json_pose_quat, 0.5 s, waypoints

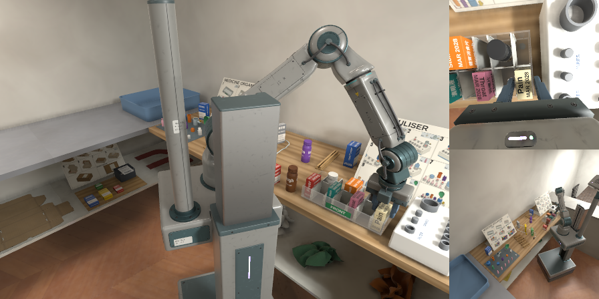R -160 -466 876, 12 -21 -97, -87 -50 0, 42. Base. Camera -677 177 1450, 86 -21 -46, -25 -97 -2
{"arm": {"position": [-0.160, -0.466, 0.876], "rotation": [0.060, 0.858, -0.498, 0.107], "gripper": 0.042}, "base": [0.000, 0.000, 0.000]}

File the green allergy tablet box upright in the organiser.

{"arm": {"position": [-0.143, -0.458, 0.927], "rotation": [0.065, 0.859, -0.497, 0.101]}}
